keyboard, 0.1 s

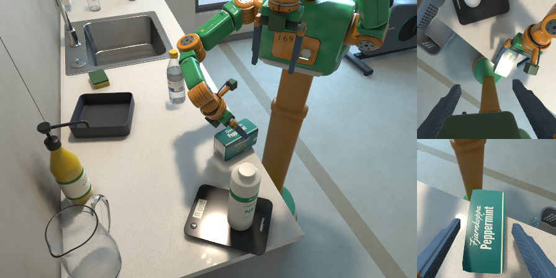R 86 664 688, 46 82 33, 59 -1 -81, 80. L 155 397 633, 0 100 0, -90 0 44, 80. Camera 762, 0 72 69, 100 0 0

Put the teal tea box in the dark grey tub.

R> d3 f13 w2
